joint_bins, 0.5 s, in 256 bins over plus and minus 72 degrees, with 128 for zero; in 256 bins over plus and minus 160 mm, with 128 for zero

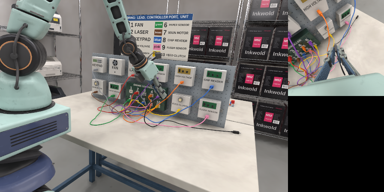R joints 44 18 24 133 34 -15 -35, 518 -213 175, 61 -29 -74, -43 -90 0, 11. Torso joints 417. Base. Camera -257 -544 369, 85 46 -24, 49 -87 7

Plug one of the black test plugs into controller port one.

101 123 126 136 152 132 111 0 128 128 128 128
